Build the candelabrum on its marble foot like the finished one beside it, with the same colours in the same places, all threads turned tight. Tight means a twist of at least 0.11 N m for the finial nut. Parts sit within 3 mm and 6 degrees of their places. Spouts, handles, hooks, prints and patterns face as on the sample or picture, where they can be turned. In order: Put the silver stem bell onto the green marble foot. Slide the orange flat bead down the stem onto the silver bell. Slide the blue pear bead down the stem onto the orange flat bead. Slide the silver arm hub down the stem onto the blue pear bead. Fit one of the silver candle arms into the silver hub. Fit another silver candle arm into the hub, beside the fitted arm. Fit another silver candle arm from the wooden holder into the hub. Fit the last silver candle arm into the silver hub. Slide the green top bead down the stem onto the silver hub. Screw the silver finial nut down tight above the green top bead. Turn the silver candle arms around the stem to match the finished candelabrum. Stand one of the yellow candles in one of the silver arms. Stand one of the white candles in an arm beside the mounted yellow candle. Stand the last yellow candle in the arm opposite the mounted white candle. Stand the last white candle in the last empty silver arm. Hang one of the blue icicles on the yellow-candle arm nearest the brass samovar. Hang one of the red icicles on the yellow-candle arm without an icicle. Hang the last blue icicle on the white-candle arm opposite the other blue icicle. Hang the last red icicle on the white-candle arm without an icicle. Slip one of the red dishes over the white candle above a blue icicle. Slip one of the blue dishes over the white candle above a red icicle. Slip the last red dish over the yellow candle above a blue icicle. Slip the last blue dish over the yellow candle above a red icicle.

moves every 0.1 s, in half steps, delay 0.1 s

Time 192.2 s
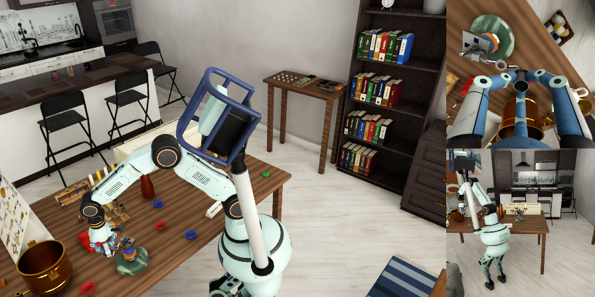C531 R368756483500600502451502413020t500483646i516510646m484509646e441651500

R500504500t502520489
R501506502t502520489m526485482
R501510502t502520489
R500514500t502521489
R500516500t502521488i472485481
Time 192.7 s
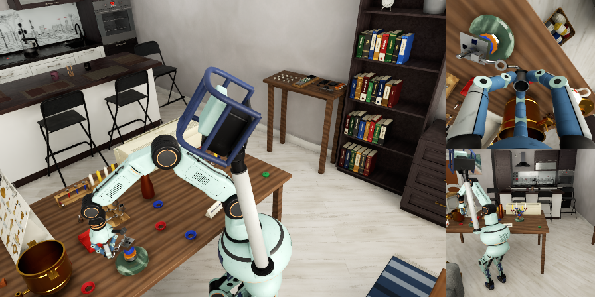C531 R368758483500600503449502414020t500483646i516510646m484509646e441651500

R500518500t502520488
R500514500t502520489
R500508500t502520489i472486482
Rt502520489
Rt502520489
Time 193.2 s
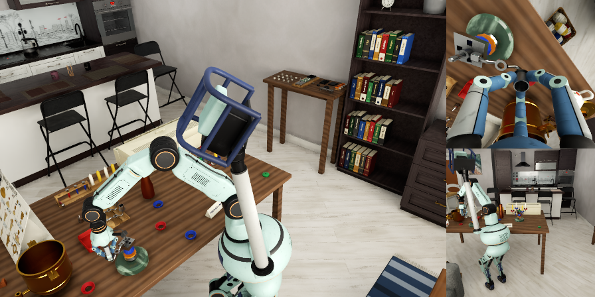C531 R368762483500600503449502414020t500483646i516510646m484509646e439653499

R500498500t502520489
Rt501512495i483491492m516491492
Rt500501500i498499500m502499500
R500500500t500498500i501501500m498501500
Rt500496499i503502499m497502499
Rm498501499
hold
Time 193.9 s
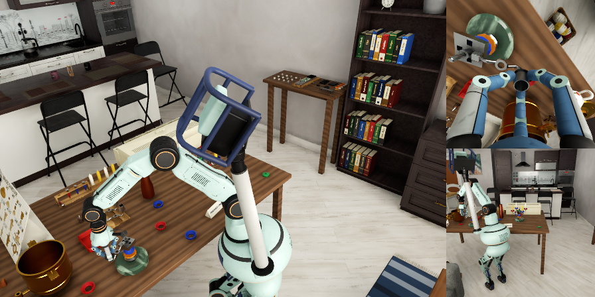C531 R368761483499600503449502414025t500480646i519511647m482511647e439653499

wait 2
Rt500499500m499500500
Rt500499501i500500501
Rt500499501
Rt500499501
Rm499501500
R500490500
R499470503
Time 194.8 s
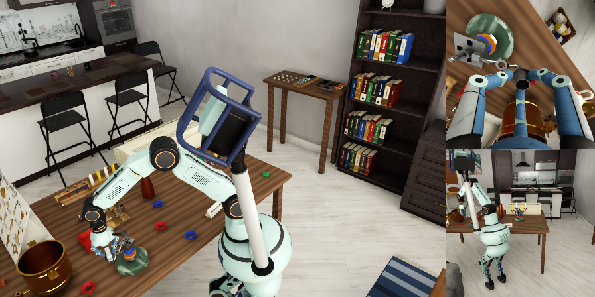C531 R368761483500600503449502414031t500477647i520512647m480512646e440652500

R497452518500504500500t500497500i502501500m498501501
R493444548500510500500
R487456575500518500500m498501500
R482486595500526500500
R481510603500532500500
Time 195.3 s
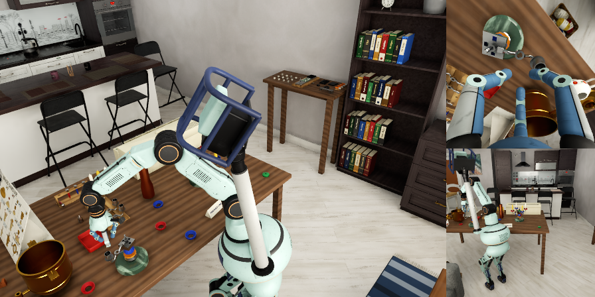C531 R366750497500600502439502421035t500474647i522513647m478513647e442649506

R482520605500534500500
R483522606500532500500
R482520605500532500500
R482520605500532500500
R483520603500532500500
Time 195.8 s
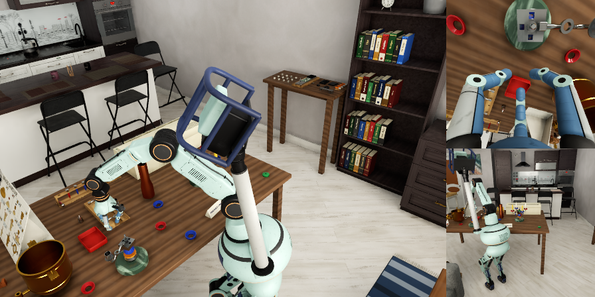C531 R360756526501600501418501443036t500474647i522513647m477513646e436654517

R484522605500532500500
R483520603501532502500
R482520605501534502500
R482520605501534502500
R483522606501532502500
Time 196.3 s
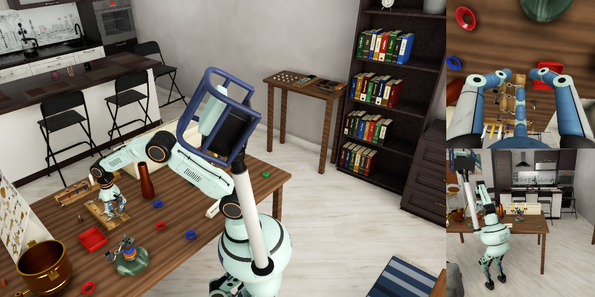C531 R355761551501600501405501469036t500474647i522513647m477513646e431662527

R482520605501532502500
R483522603498532501500
R483524603498532501500
R484534593501532502500
R487552575501530502500
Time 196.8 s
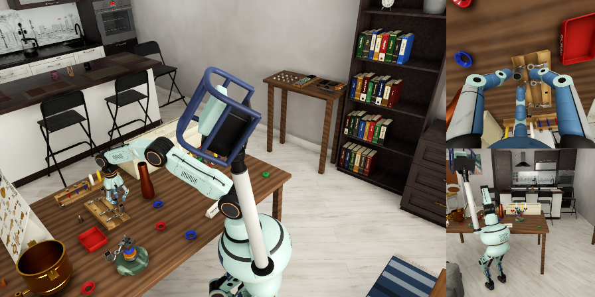C531 R350767579501600499400501499036t500474647i522513647m477513646e425677542

R491560549501524502500
R496552524501518502500
R497534507501512502500
hold
R500504500
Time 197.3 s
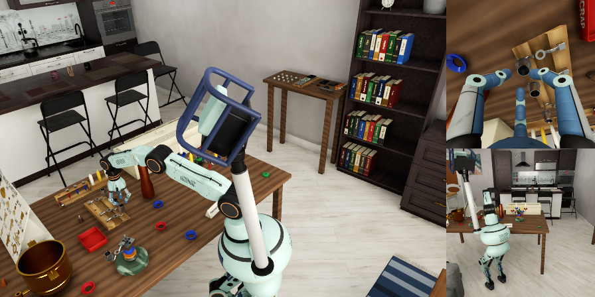C531 R348779589500600500401500517036t500474647i522513647m477513646e421691550

hold
hold
R499508491
R497518485
R497530488
R498536494
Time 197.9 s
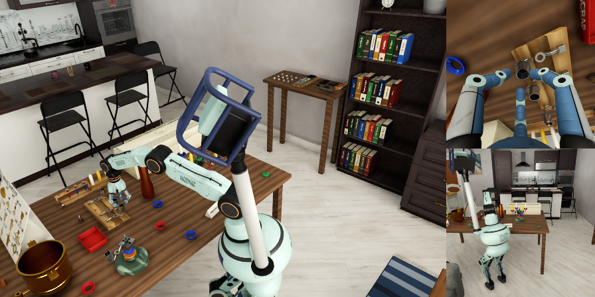C531 R348781587500600500401500517036t500474647i522513647m477513646e421691549

R501532497
R500520500
R500512500
R500504500
hold
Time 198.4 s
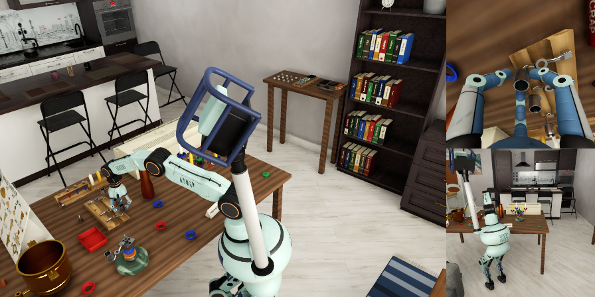C531 R348788586500600500401500517036t500474647i522513647m477513646e420694549

Rt500506500i495497500m504498500
hold
Rt500506500i495497500m504498500
Rt500506500i495497500m504498500
Rt500506500i495497500m504498500
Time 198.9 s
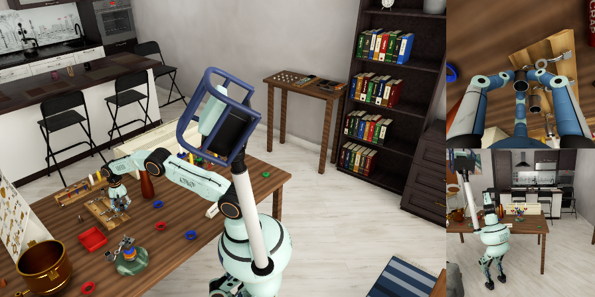C531 R348788586500600500401500517025t500480647i518510647m481511646e420694549

Rt500502499i498499499m501499499
Rt500509495i488493493m512493494
Rt500517490i478487485m522487486
Rt500522487i472484480m527484482
Rt500521488
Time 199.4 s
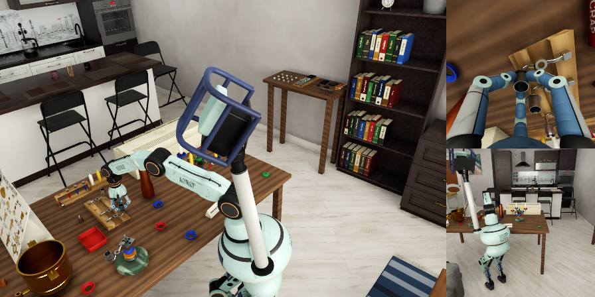C531 R348788586500600500401500517020t500483646i516509646m483510646e420694549

Rt500520489
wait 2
R501488502
R500474500
R500468500
R500468500500496500500
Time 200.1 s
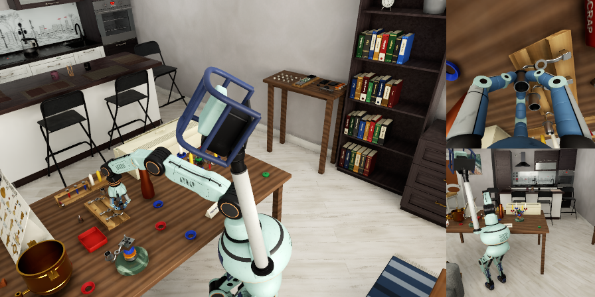C531 R348785586500600500401500517020t500484646i516509646m483510646e420693549

R500462496500484500500
R500460488502474499500
R501458476502468499500
R502464466500466500500
R499468458500464500500
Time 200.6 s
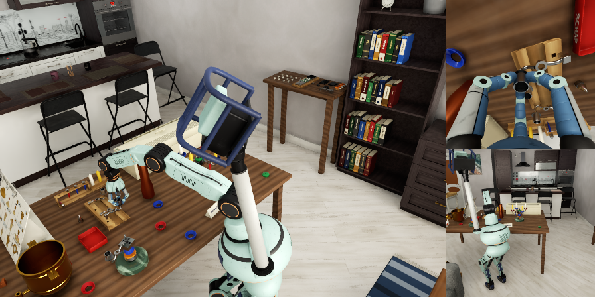C531 R348775582500600501400500497020t500484646i515510646m482509646e422684545

R499472453500462500500
R499474451499462498500
R500474452501464497500i474484482m527486483
R500474452502464499500
R502476451500462500500
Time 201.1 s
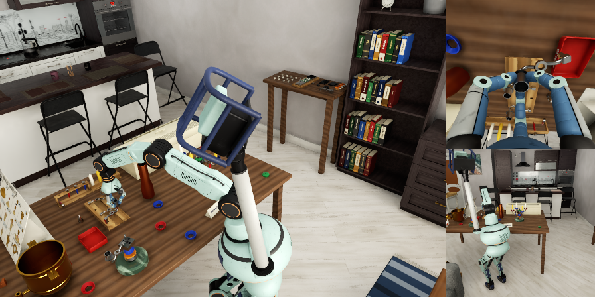C531 R348768571500600501406501466020t500484646i515510646m483510646e424677539

R501476450500462500500
R500474452500464500500
R499474451500464500500
R500476452499464498500
R500474452499464498500
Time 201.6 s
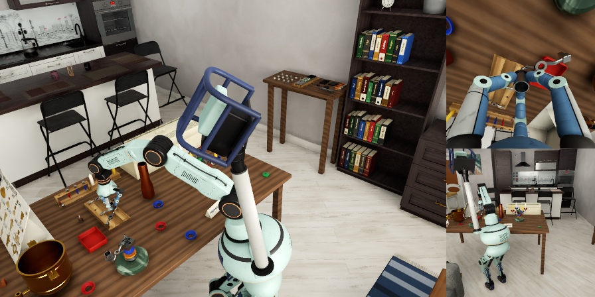C531 R349761557499600501426500433020t500484646i515510646m483510646e427668531

R500476452500464500500
R499474451500464500500
R500474452500464500500i474483481m527487482
R500474452500462500500
R500476452500462500500
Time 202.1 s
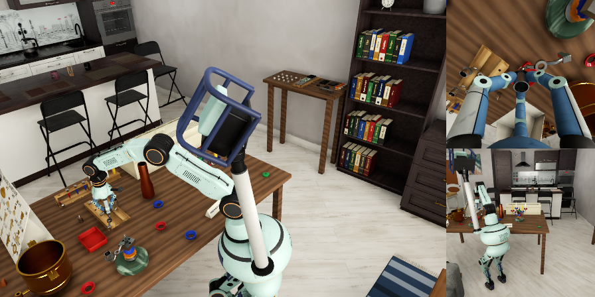C531 R349755545499600501450501414020t500484646i515510646m483510646e429664525

R500476452500464500500
R500476452500464500500
R499474451500464500500
R499478451500464500500
R500488452500464500500
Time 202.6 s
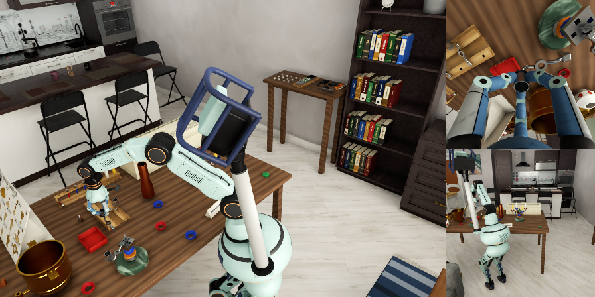C531 R349748532498600501482501402020t500484646i515509646m483510645e432659519

R500500452500464500500
R501520464500466500500
R501534476500468500500
R499532491498476501500
R501522497498484501500
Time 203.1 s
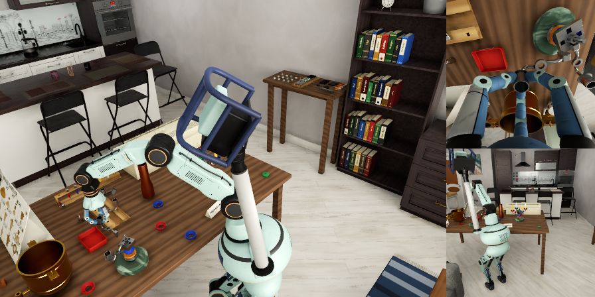C531 R349750521497600501515501401020t500484646i515509646m483510645e432659515

R500512500500492500500
hold
hold
hold
R507502496498496497500
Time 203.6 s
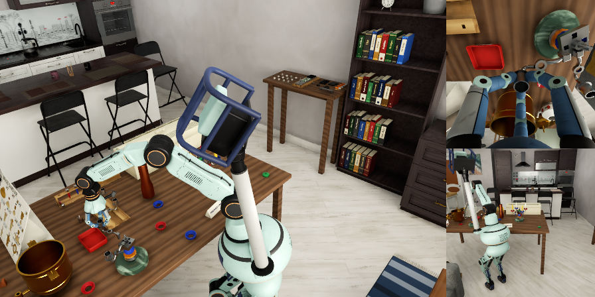C531 R349754521497600500523501403020t500484646i515509646m483510645e431660515

R513506491497494492500
R515510490497494492500
R512512492497496495500
R508508495
hold
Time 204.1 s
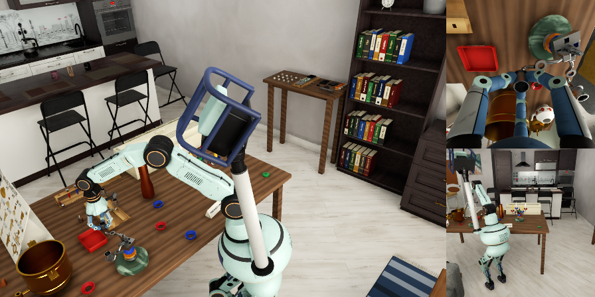C531 R352756519502600498527498404020t500484646i515509646m483510645e431660515

hold
hold
R498504501
R498510501499498498500
R501514502
R501516502
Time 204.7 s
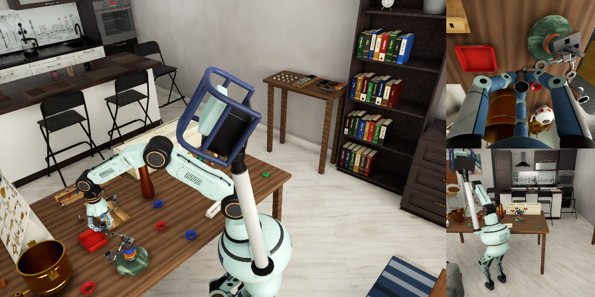C531 R352757519503600498527497404020t500484646i515509646m483510645e430661515

R500518500
R500520500
hold
R500504500
hold
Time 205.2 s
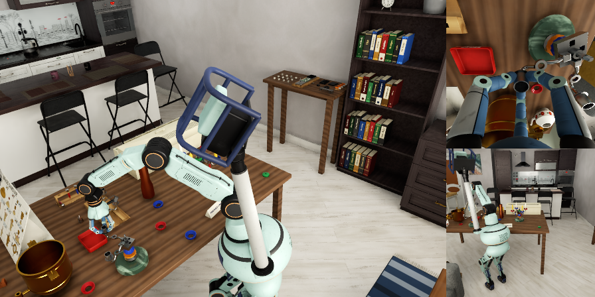C531 R352761519503600498527497404020t500484646i515509646m483510645e429662515

Ri473485481m526486484
R500500500t500515493i479488487m520489489
Rt500505498i492496497m507496497
Rt500499500i501500500m500501500
Rt500497500i503501500m498502500
hold
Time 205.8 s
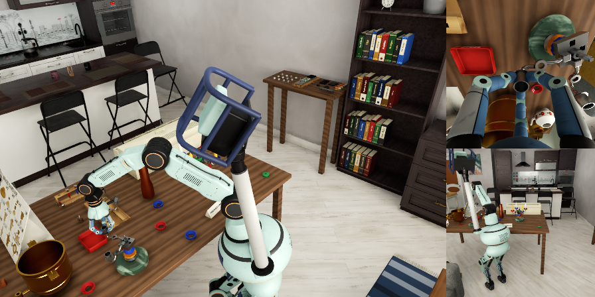C531 R353761519503600498527497404022t500482646i516510647m482511646e429662515

Rm499501499
hold
hold
hold
hold
R500484500
